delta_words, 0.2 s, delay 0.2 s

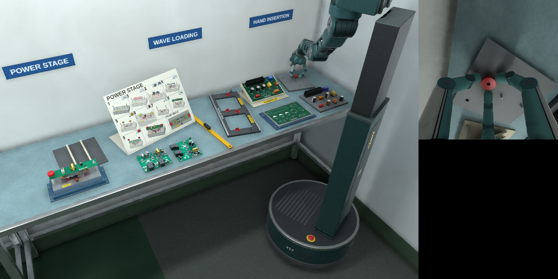R 542 1114 2049, 0 100 0, 29 0 -96, 36, tips 0 -26 152, 23 13 152, -23 13 152. Base. Camera 1145, 0 62 78, 100 1 0

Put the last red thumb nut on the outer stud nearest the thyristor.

R right 0 close 16t500507500i492495500m508495500 B500500500
